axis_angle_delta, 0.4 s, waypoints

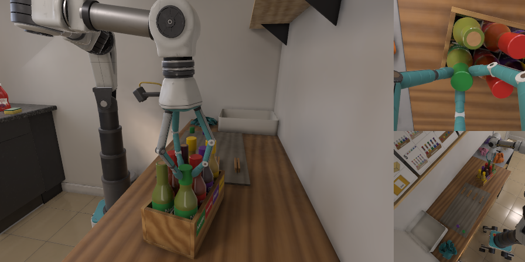R 340 -785 200, 5 2 -100, 74 67 5, 24, tips 0 -15 198, 17 11 198, -16 11 199. Base. Camera 301 -1200 427, 15 94 -30, 99 -15 1

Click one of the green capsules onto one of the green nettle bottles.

position: 0.0 0.0 0.5; rotation: 0.55 0.82 0.17 0.5; gripper: 0.9; thumb: 0.0 2.4 -1.0; index: -3.2 -2.0 -1.4; middle: 3.2 -2.0 -1.5
base: 0.0 0.0 0.0
